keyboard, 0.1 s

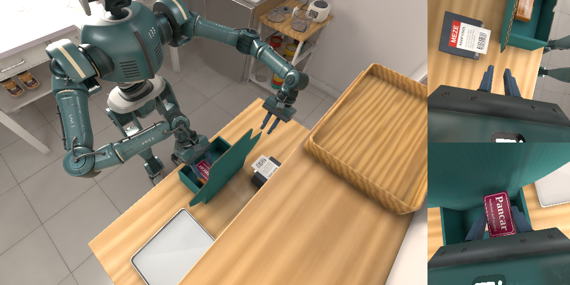R -10 704 326, 42 81 -40, -69 0 -72, 54. L 228 664 486, -31 90 -31, -72 -1 69, 23. Base. Camera 837, 2 85 53, 100 -3 0

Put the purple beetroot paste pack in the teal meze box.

R> d7 f1 w4 x3
